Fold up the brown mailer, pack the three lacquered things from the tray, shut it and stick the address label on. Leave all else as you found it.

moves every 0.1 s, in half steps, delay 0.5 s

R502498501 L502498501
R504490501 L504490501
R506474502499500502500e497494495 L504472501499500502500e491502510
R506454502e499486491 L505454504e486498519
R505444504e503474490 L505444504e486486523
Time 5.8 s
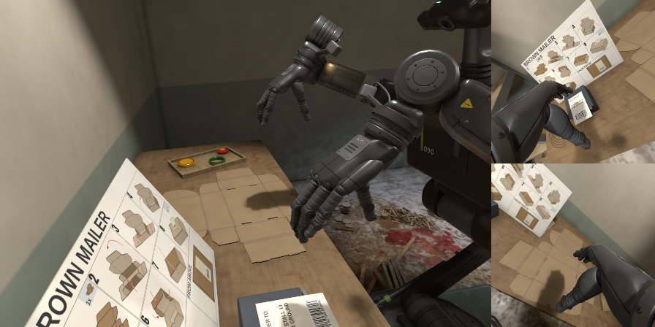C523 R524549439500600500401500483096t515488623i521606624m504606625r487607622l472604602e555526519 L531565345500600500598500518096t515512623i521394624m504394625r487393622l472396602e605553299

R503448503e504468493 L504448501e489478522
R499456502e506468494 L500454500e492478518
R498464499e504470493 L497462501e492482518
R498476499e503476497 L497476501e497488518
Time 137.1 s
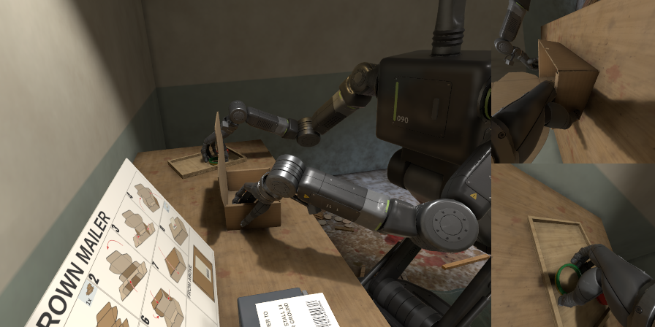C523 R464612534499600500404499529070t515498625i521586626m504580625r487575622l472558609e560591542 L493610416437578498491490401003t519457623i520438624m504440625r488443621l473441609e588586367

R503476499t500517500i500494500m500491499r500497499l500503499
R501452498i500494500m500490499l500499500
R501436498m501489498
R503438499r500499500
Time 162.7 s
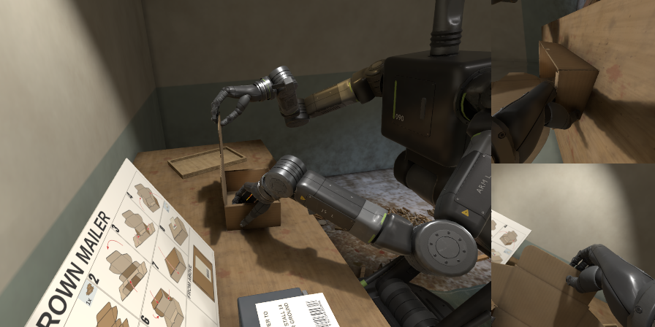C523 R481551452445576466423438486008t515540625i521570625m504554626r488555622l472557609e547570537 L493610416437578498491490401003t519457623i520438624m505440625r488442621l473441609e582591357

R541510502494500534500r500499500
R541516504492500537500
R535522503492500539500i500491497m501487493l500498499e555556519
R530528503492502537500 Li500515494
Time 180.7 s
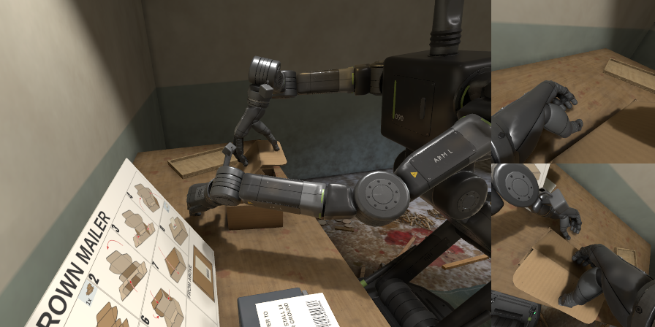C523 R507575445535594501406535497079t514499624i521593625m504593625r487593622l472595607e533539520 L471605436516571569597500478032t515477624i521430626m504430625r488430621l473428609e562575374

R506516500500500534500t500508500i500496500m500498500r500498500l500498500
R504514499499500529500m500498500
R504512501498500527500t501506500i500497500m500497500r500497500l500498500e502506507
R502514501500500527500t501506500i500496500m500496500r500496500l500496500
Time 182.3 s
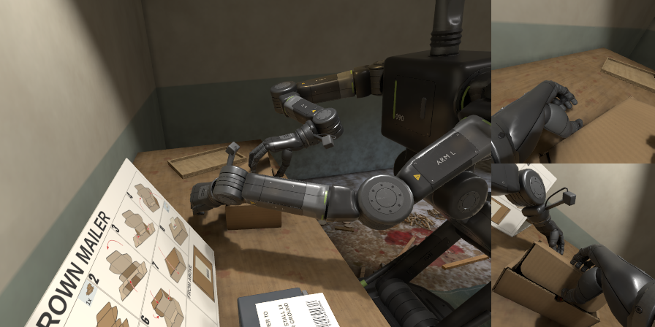C523 R510591445453588499412453498054t515512625i521580626m504581626r487578622l473577609e535551522 L473605437517571569597500477031t515476624i521430626m504430625r488430621l473428609e562576374

R511494499501500463500t500499500i500501500m500501500r500501500l500501500
R508496500501500463500t500497500i500501500r500502500l500502500
R506498500500500460500t500496500i500501500m500501500r500503500l500503500e501488509
R504502499500500460500
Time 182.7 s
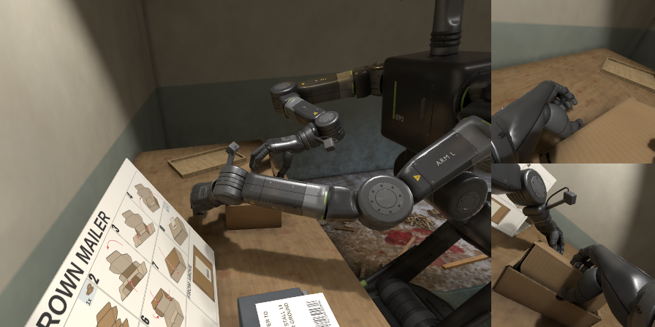C523 R511590445458591499409458498054t515513625i521581626m504581626r487578622l473576609e535551522 L473605437516571569597500477031t515476624i521430626m504430625r488430621l473428609e562576373

R504506499501500463500
R504514499501500465500m500498500 L500494500
R504520499499500468500m500497500 L493468496
R504522501500500475500m500496500 L487440489e483464495
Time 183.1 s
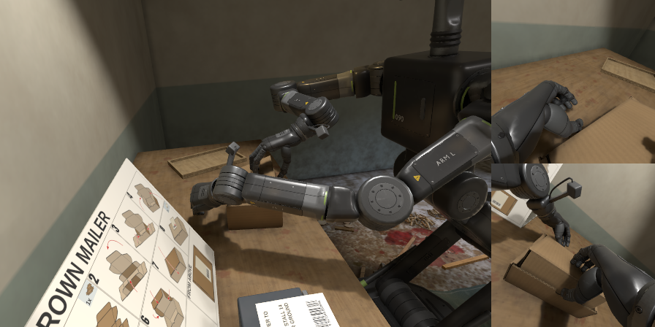C523 R513590445481598500402481497058t515511625i521583626m504585626r487579622l473578609e535549524 L473605437516571568597500477031t515476624i521430626m504430625r488430621l473428609e562576373

R502516501500500485500 L483424486e479454493
R502504501m500496500 L485430487
R503488505501500498500 L492454493
R503472509
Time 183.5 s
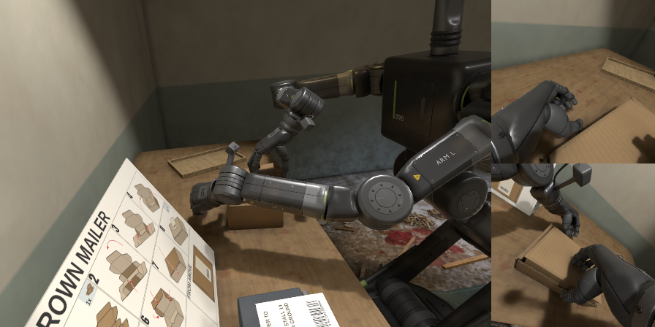C523 R514592445505600500400505498060t515509625i521583626m504586626r487580622l473579609e535549524 L472603436517571568597500477031t515476624i521430626m504430625r488430621l473428609e562575374

R500460513i500501500m500502500r500504500l500504500
R501462511t500501500l500507500
R502474507
L503498499
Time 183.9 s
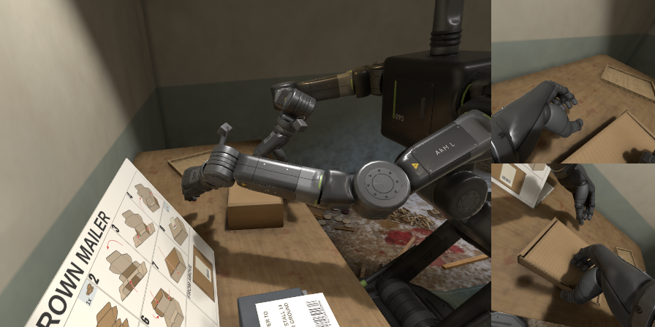C523 R515594445512599500401512497058t515509625i521583626m504582626r487580622l473579609e535550525 L469590434516571568597500477031t515476624i521430626m504430625r488430621l473428609e559567372

hold
hold
Lt500501500i500499500
Lt499509502i501490502m500494501r500505498l500501500
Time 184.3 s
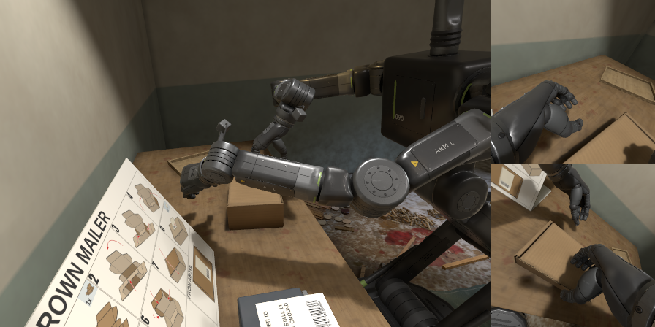C523 R515587447512599500401512497059t515510625i521583626m504583626r487584622l473586609e535547526 L469590434516571568597500477031t515476624i521430626m504430625r488430621l473428609e558567372

Lt499521502i501481502m500482502r501521485l503514496
Lt500529500i502471499m501472501r502531464l506530480
Lt501526497i502475497m502472499r502522455l506530462
Lm502482498r501507464l502516459
Lt500507498r500500485
Lr500501496
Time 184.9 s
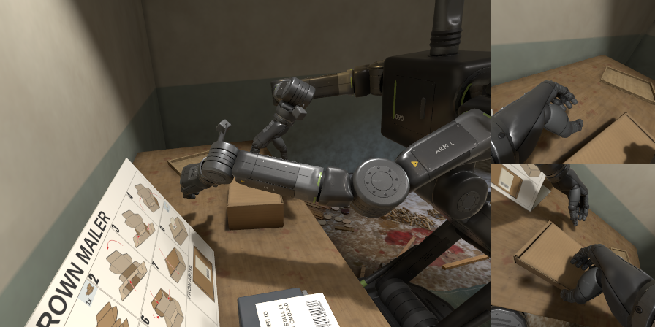C523 R514587447512599500401512498059t515510625i521583626m504583626r487584622l473586609e535547526 L469590434516571568597500477043t515482626i521423627m504426626r488434620l473429609e559567372

Lr500500498l500499497
R498496508499488502500t500505500i500495500m500494500r500494500l499495500e505492518 L510488482496506507500t500491502i500505501m500505500r500499497l500500498
R489492522499468504500t500511500i500489500m500488500r500489500l499489500e515490551 L524474451484516518500t500485502i500511501m500511500
R481488534497452503500t500511500i500489500m500487500r500488500l500489500e526492571 L536464425476522528500t500486501i500510500m500511500
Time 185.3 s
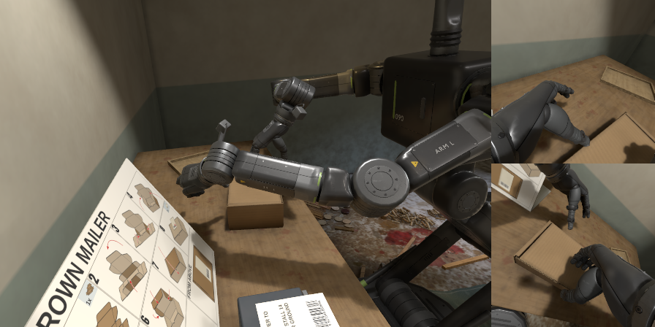C523 R514587447512599500401512498059t515510625i521583626m504583626r487584622l473586609e535547526 L469590434516571568597500477096t515511623i523396625m506395626r490461570l479462566e559567372

R480488538497444503500t500511500i500492500m500494500l500490500e533496575 L543462417473524531500t500490500m500511500
R480488538496444505500t500504500i500494500m500495500r500494500l500495500 L545468418475520528500t500492499i500507499m500512500
R480490538494446505500t500504500i500496500l500496500 L547472416476514524500t500490500i500510500m500512500
R479490540494446505500t500504499i500496499m500497499 L553482418481502521500t500489500i500511500m500512500
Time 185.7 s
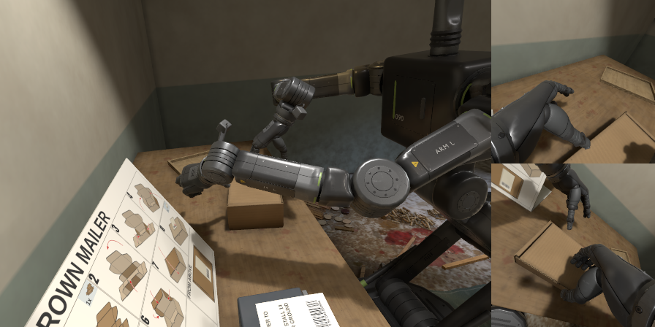C523 R513587449511599501401511488048t515515625i521578626m504577626r487578622l472580609e536545531 L470588430516575564596504472087t515504625i523403627m506400626r490460567l478461560e560567368

R479488540496444505500t500502499i500499499l500499500 L559490418485490521500t500489500i500511500m500512500
R480488538496444505500 L565496420488482517500t500491500i500511500m500512500
R480488538497444503500i500501500 L565500420489478515500t500492500m500506500
R479488540497444503500 L564502422491476516500t500497500i500506500m500504500e590502426
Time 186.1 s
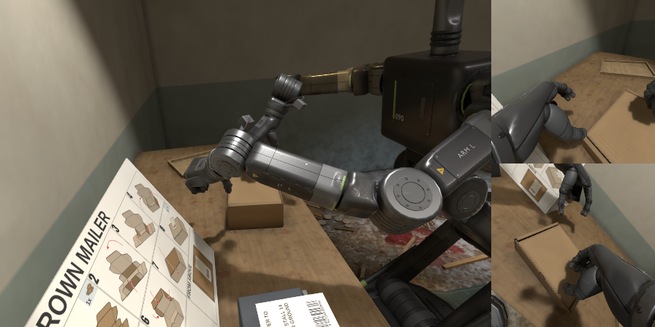C523 R508585457508600502413508451030t515524625i521569626m504568626r487569622l472571609e543545545 L479582412507588547589516458061t515491625i523414626m506415626r490460566l478461560e567567353

R479488540496444505500 L564502424491476514500t500500499i500501500m500501500
R479490540496444505500 L564502424491478514500t500496499i500504499m500504499r500499499
R479490540496444505500 L564502422491476516500t500498500i500502500m500501500
R484492531496454505500 L564504422491476516500t500496499i500503499m500502499
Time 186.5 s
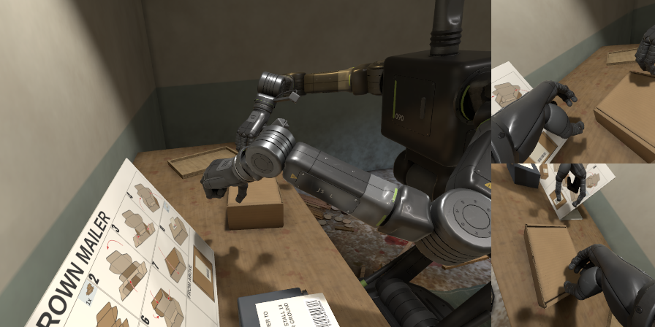C523 R504583464505600502435505424026t515526624i521567625m504567625r487568622l473570609e549545553 L489582397492592539590523464037t515479625i523426626m506428626r490460566l478461560e583570336

R493494515 L564504424489476513500t499500500i501500500m500499500
L564502424489476513500t500501500r500500501
L564502422491476516500
L564502424491476516500i500499500
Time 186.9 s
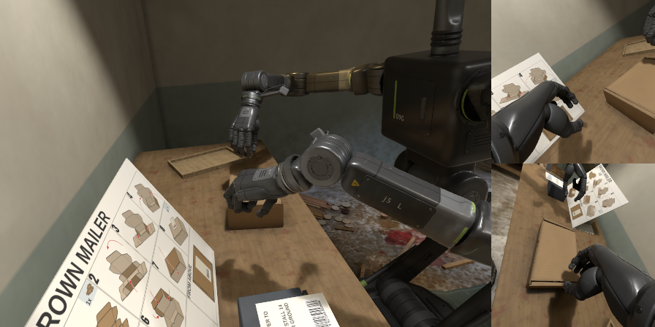C523 R499581473501600500474500404026t515526624i521568625m504567625r487568622l473570609e551546555 L503582378474592529592533480028t515475624i523432625m506432625r490460566l478461560e604568323

L561504427489476513500
L554502433492478512500
L546502445493482510500
Re500502500 L541504456493486510500e521374498
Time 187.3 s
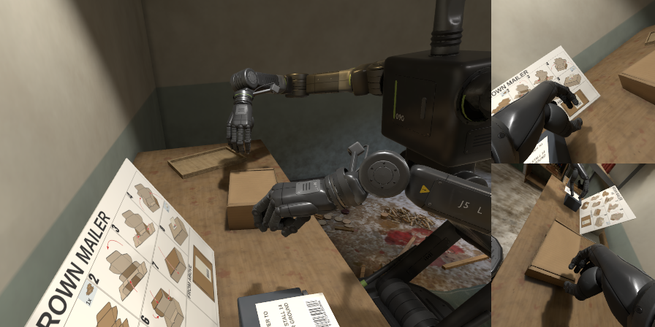C523 R498580475500600499484499401026t515526624i521568625m504567625r487568622l473570609e550546555 L515583362460590517591542493028t515475624i524432625m506431625r490460566l478461560e625560315

Re498494499 L538504458493486510500
L548502442494480513500
L554502435494478513500
R502498501500498500500 L540498454495486509500
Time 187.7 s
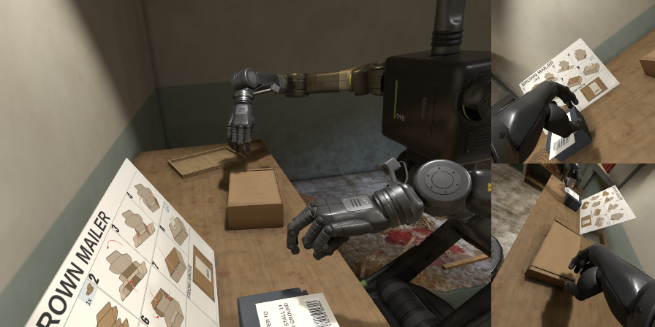C523 R498580475500600499484499401026t515526624i521568625m504567625r487568622l473570609e550546555 L525584349451587505587549503029t515475624i524431625m506431625r490460566l478461560e640539311

hold
R500498500500500500500 L501498498499498502500
hold
hold
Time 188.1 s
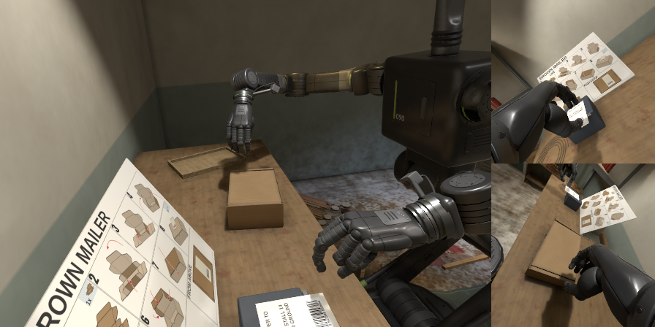C523 R498581475500600499483499401026t515526624i521568625m504567625r487568622l473570609e550546555 L535585336443582493581557511029t515475624i524431625m506431625r490460566l478461560e645521313

hold
hold
hold
R501500504 L499500502
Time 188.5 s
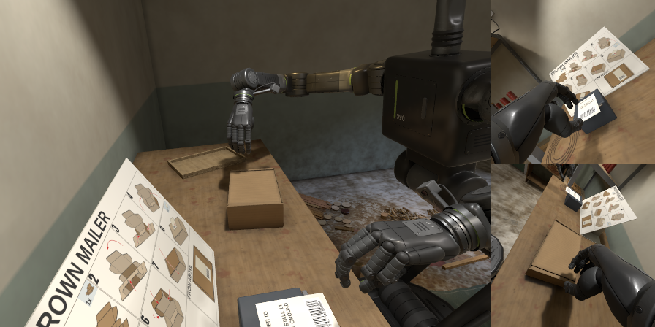C523 R498580475500600500484500401026t515526624i521568625m504567625r487568622l473570609e550546555 L537585334442581491580559513029t515475624i524431625m506431625r490460566l478461560e646520314

hold
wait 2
L502516501498500514500t500496500i500504500m500504500
L502534501495500528500
L501546503495500536500t500499500i500501500m500501500
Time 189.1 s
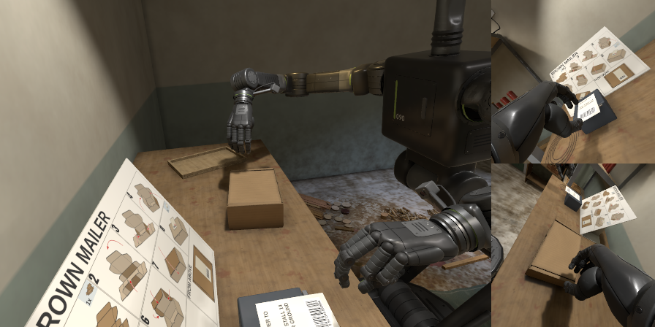C523 R498581475500600500484500401026t515526624i521568625m504567625r487568622l473570609e550546555 L537585334442581491580559513029t515475624i524431625m506431625r490460566l478461560e646520314

L499544502494500538500t500497500i499501500m500502500r500500499l500500499
L495542503494500540500t500500501i500501500m500501500r500501500l501500500
L485534502492502537500t500499500i500501500
L475524500495502528500t500494498i500504499m500503499r500500498l500500499
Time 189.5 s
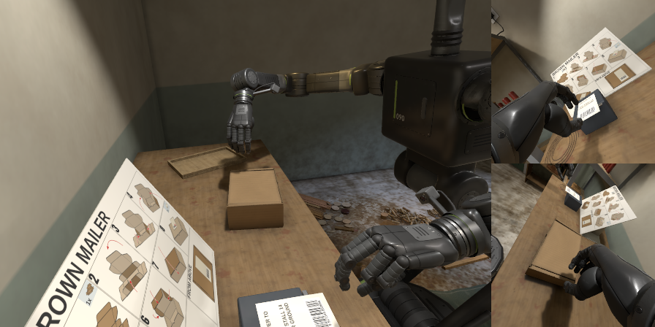C523 R498581475500600500484499401026t515526624i521568625m504567625r487568622l473570609e550546555 L537588334435575489574566512023t515473624i524434625m506434625r490460566l478461560e645526313

L467512498497500518500t500499500i500501500m500500501r500499500l500499500
L465502497m500499500
L468498496i500498501r500500501l500500501
L480498498500500500500t500501500
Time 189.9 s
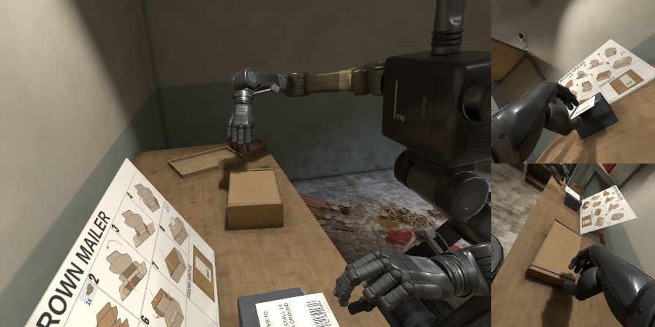C523 R498581475500600500484500401026t515526624i521568625m504567625r487568622l473570609e550546555 L534597334415552487551586508021t515471624i524435625m506435625r490460566l479461560e641543312

L492498500
hold
Lt500497500i500504499m500502500
Lt500496500i500506499m500504500
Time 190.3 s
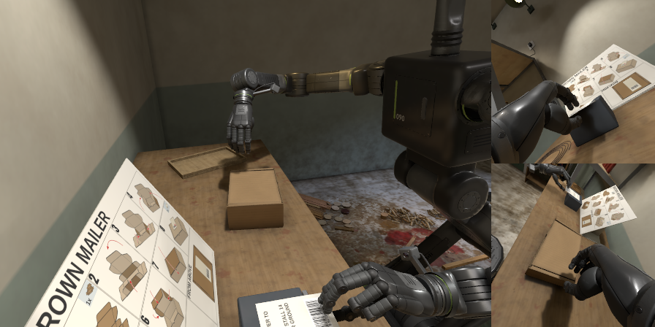C523 R498581475500600500484500401026t515526624i521568625m504567625r487568622l473570609e550546555 L528598333413547486547588507020t515470624i524436625m506435625r490459566l479461560e638552313

Lt500496500i500505500m500504500
Lt500496500i500504500m500504500
Lt500496500i500504500m500504500
Lt500496500i500505500m500504500
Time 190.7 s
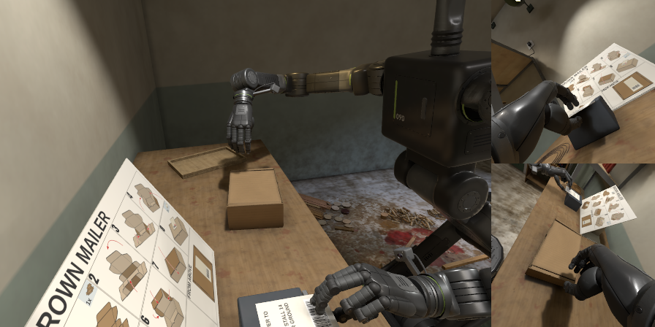C523 R498581475500600500484500401026t515526624i521568625m504567625r487568622l473570609e550546555 L526598333413547486547588507019t515470624i524436625m506435625r490460566l478461560e637553313

Lt500496500i500504500m500504500
Lt499496500i500505500m500504500
Lt499496500i500505500m500504500
Lt500495500i499500500m500505500
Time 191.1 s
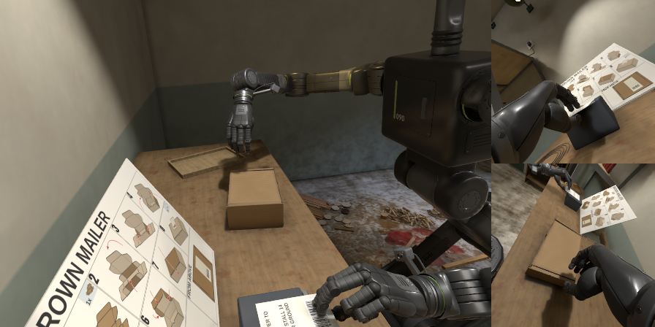C523 R498581475500600500484500401026t515526624i521568625m504567625r487568622l473570609e550546555 L527598333413547486547588507007t515464624i524443625m506441625r490460566l478461560e637553313

Lt500497499i499503499m500501500
Lt501492497i498505498m500502498r500500498l501500498
Lt501489495i498508497m499504496r500500497
Lm499505497r500500497l501500497
